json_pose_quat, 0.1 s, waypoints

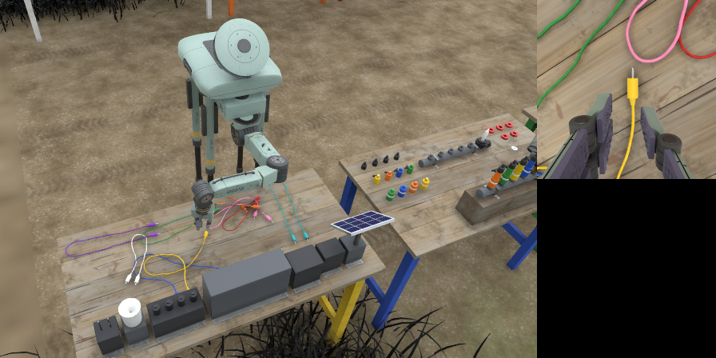R 614 -346 917, -16 3 -99, 51 86 -5, 26. Base. Camera 1765 -690 2399, -62 34 -71, 41 91 7
{"arm": {"position": [0.614, -0.346, 0.917], "rotation": [0.081, -0.268, -0.960, 0.005], "gripper": 0.026}, "base": [0.000, 0.000, 0.000]}

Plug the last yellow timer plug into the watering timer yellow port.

{"arm": {"position": [0.610, -0.342, 0.911], "rotation": [0.092, -0.269, -0.959, 0.006]}}
